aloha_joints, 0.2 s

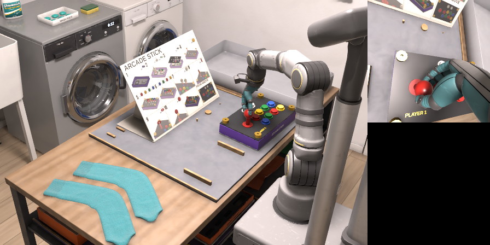R joints 58 10 23 102 -6 59 11, 378 -221 115, -33 31 -89, 65 -61 -46, 28, tips 13 20 104, 19 60 105, 4 60 105. Torso joints 500. Base. Camera -305 1063 1023, 50 -66 -55, -79 -61 1
[1.007, 0.175, 0.407, 1.786, -0.108, 1.025, 0.195, 0.34, 0.013, 0.020, 0.104, 0.019, 0.060, 0.105, 0.004, 0.060, 0.105, 0.500, 0.000, 0.000, 0.000]

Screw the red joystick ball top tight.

[0.927, 0.150, 0.333, 1.812, -0.188, 1.066, 0.824, 0.16, 0.014, 0.030, 0.102, 0.018, 0.054, 0.104, 0.004, 0.058, 0.104, 0.500, 0.000, 0.000, 0.000]
